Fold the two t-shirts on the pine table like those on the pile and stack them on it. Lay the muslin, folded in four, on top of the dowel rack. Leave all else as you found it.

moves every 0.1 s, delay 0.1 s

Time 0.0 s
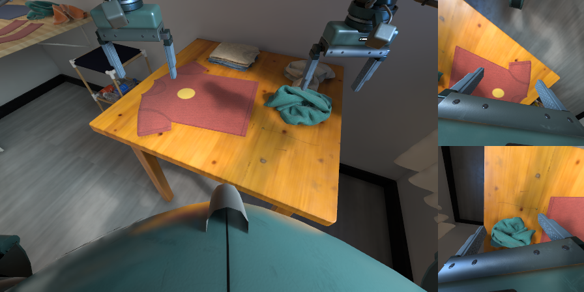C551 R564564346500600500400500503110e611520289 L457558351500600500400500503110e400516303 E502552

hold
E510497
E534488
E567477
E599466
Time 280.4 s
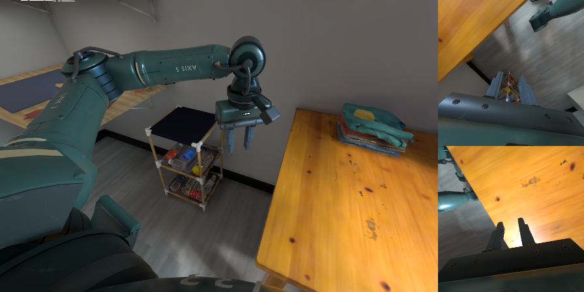C540 R599579282500600500557500582030e623534211 L511577342500600500404500474034e437532345 E535540

B506473543
B505475539
B504478534
B503481529
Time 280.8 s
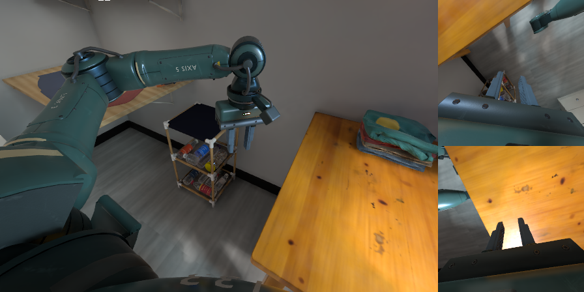C540 R598579282500600500557500582030e624534211 L511577342500600500404500474034e437532345 E535540

B503485522
B502489516
B501493511
hold
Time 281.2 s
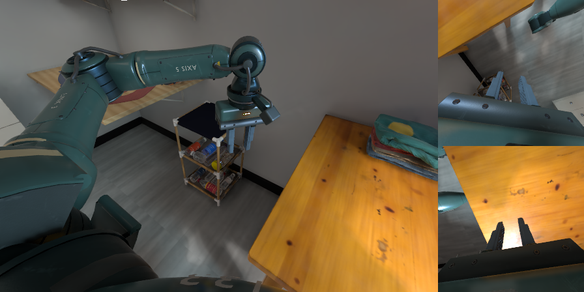C540 R598579282500600500557500582030e625534212 L511577342500600500404500474034e437532344 E535540

B501498501
B502496499
B502491500
B503487500
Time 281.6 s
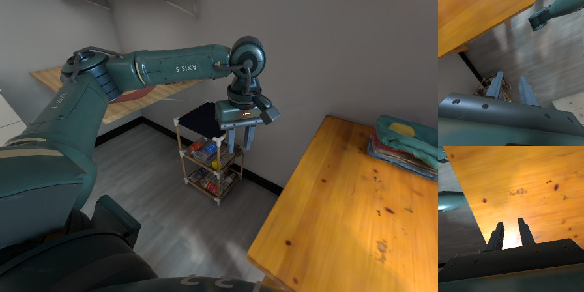C540 R599578281500600500557500582030e625534212 L511577342500600500404500474034e436532343 E535540

B504483500
B505480500
B506477500
B507474500
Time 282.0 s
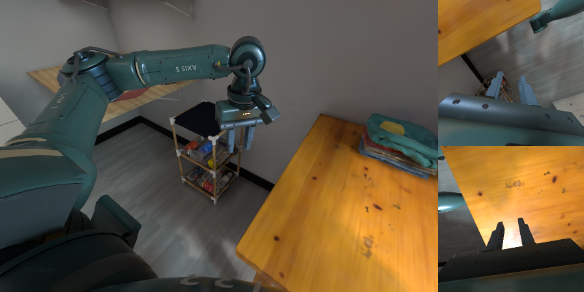C540 R599578282500600500557500582030e624534213 L511577342500600500404500474034e436532344 E535540

B508471500
B508469501
B508466501
B509465500
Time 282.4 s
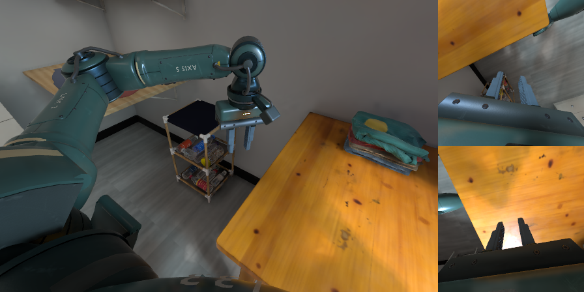C540 R599579282500600500557500582030e624534213 L511577342500600500404500474034e435532344 E535540

B510463500
B510462500
B510462500
B510462500
